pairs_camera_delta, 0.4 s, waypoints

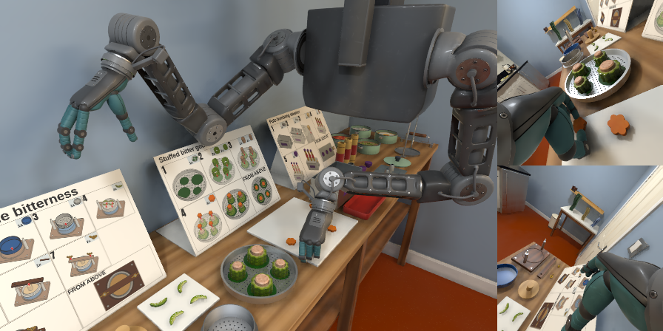R -279 -42 607, 0 92 40, -63 31 -71, 96, tips 15 -12 123, 21 106 124, 4 106 125, -13 107 122. L 164 257 872, 0 92 40, 46 -36 82, 12, tips 17 -27 106, 18 -65 108, 6 -44 68, -10 -40 60. Camera 1427, 0 -92 -40

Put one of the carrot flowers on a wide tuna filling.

R: position x=+0 y=+0 z=+0 thumb thumb_x=+0 thumb_y=+0 thumb_z=+0 index index_x=+0 index_y=+0 index_z=+0 ring ring_x=+0 ring_y=+0 ring_z=+0 | L: position x=-4 y=-17 z=-11 rotation rx=+0.0 ry=-0.4 rz=-0.2 grip=-3 thumb thumb_x=+0 thumb_y=-1 thumb_z=-1 index index_x=+0 index_y=+3 index_z=-1 middle middle_x=+0 middle_y=+0 middle_z=-4 ring ring_x=+0 ring_y=-2 ring_z=-3
